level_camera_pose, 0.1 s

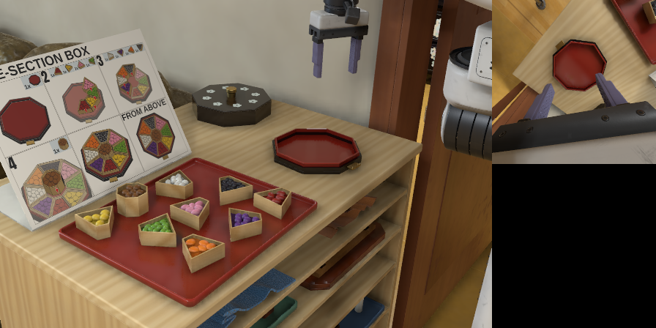R 193 410 1234, 0 100 0, -93 1 -36, 72. Base. Camera 630, 1 46 89, 100 -1 0
R548603558500600500407501464072 B500500500

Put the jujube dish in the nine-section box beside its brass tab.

R544606552500600500400500504072
